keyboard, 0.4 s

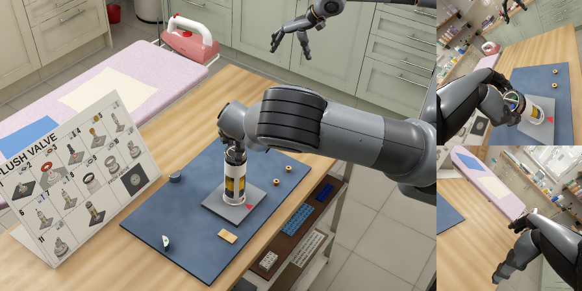R 233 847 1365, 0 100 0, -89 0 45, 96, tips 17 -13 122, 29 106 123, 6 107 125, -18 107 121. L 45 879 933, 0 100 0, 9 0 -100, 55, tips 17 -11 124, 27 -81 124, 6 -83 125, -13 -42 57. Base. Camera 1940, 0 68 74, 100 0 0

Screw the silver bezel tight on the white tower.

L> d1 q19 z9 thumb 0 5 0 index 0 -6 0 middle 0 -5 0
